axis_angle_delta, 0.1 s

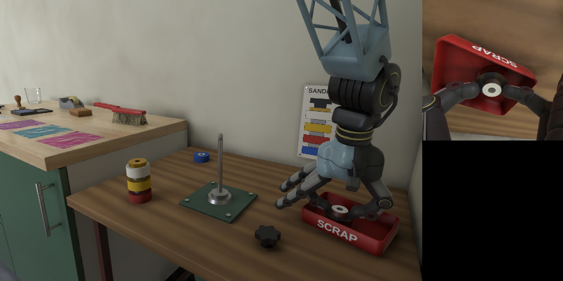R 882 -251 34, 19 7 -98, -34 94 0, 38, tips 0 -34 158, 30 121 160, 0 27 159, -30 123 159. Base. Camera 343 -402 335, 67 68 -28, 71 -70 0

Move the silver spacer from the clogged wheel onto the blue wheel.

position: 0.0 0.0 -0.2; rotation: -0.53 -0.85 -0.01 0.1; gripper: 3.9; thumb: 0.0 0.2 -0.1; index: 0.0 0.5 -0.5; middle: 0.0 0.3 0.2; ring: 0.0 0.2 -0.2
base: 0.0 0.0 0.0
